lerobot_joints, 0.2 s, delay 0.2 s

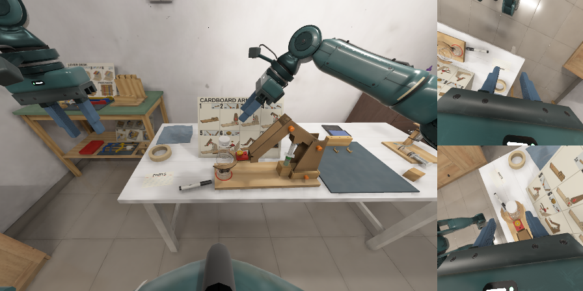R joints 100 36 -80 82 114 -77 151, 535 -79 318, 10 56 -82, 98 -20 -1, 64. L joints 119 63 -89 103 113 -110 -125, 399 302 339, 0 -8 -100, -16 98 -7, 44. Torso joints 324. Base. Head 0 38. Camera 116 0 515, 79 0 -62, 0 -100 0
{"right_j1.pos": 100.3, "right_j2.pos": 35.9, "right_j3.pos": -79.8, "right_j4.pos": 82.4, "right_j5.pos": 113.9, "right_j6.pos": -77.2, "right_j7.pos": 150.6, "right_grip.pos": 58, "left_j1.pos": 118.8, "left_j2.pos": 62.8, "left_j3.pos": -89.1, "left_j4.pos": 102.9, "left_j5.pos": 113.3, "left_j6.pos": -109.5, "left_j7.pos": -125.3, "left_grip.pos": 40, "t1.pos": 324.2, "forward.pos": 0.0, "left.pos": 0.0, "turn_left.pos": 0.0, "pan.pos": 0.0, "tilt.pos": 38.0}

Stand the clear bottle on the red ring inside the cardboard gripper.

{"done": true}
